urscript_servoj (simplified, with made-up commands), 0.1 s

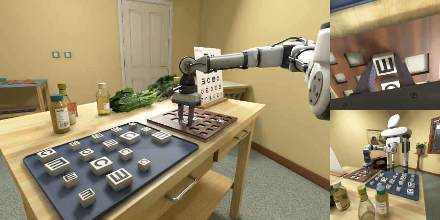R joints 74 100 -94 111 -82 82 -54, 679 -149 32, 0 0 -100, 100 1 0, 36. Torso joints 656. Base. Camera 284 430 288, 63 -72 -29, -75 -66 1
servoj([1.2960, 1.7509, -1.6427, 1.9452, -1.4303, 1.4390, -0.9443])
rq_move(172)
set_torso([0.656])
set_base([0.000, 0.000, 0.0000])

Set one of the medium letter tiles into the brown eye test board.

servoj([1.2950, 1.7484, -1.6471, 1.9461, -1.4353, 1.4362, -0.9428])
rq_move(252)
